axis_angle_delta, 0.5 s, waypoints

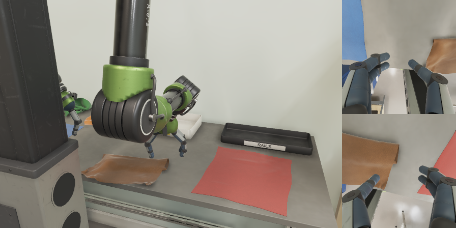R 325 -170 87, 18 -1 -98, 39 -92 8, 85, tips 0 -52 146, 12 50 147, -12 50 147. L 321 226 112, 0 0 -100, -1 -100 0, 40, tips 0 29 145, 12 -28 146, -12 -28 147. Base. Camera -478 -460 566, 88 30 -37, 32 -95 0

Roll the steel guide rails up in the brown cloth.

right position: 1.5 6.5 -0.4; rotation: -0.17 -0.08 0.98 28.5; gripper: 8.5; thumb: 0.0 0.0 0.0; index: 0.0 0.1 0.0; middle: 0.0 0.0 0.0
left position: 0.0 0.0 0.0; gripper: 4.0; thumb: 0.0 -0.1 0.0; index: 0.0 0.1 0.0; middle: 0.0 0.1 0.0
base: 0.0 0.0 0.0
